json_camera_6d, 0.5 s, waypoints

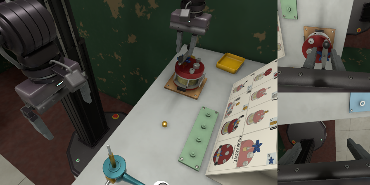R -163 51 400, 3 71 70, -51 61 -60, 110. L 158 -147 591, 3 72 70, -86 -34 39, 32. Base. Camera 489, -3 -71 -70
{"right": {"position": [-0.163, 0.051, 0.400], "rotation": [0.857, 0.342, -0.386, -0.514, 0.611, -0.602], "gripper": 0.110}, "left": {"position": [0.158, -0.147, 0.591], "rotation": [-0.517, 0.606, -0.605, -0.856, -0.343, 0.387], "gripper": 0.032}, "base": [0.000, 0.000, 0.000]}

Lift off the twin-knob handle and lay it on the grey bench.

{"right": {"position": [-0.163, 0.051, 0.400], "rotation": [0.857, 0.341, -0.386, -0.514, 0.610, -0.603], "gripper": 0.110}, "left": {"position": [0.174, -0.146, 0.641], "rotation": [-0.515, 0.610, -0.602, -0.857, -0.343, 0.386], "gripper": 0.032}, "base": [0.000, 0.000, 0.000]}
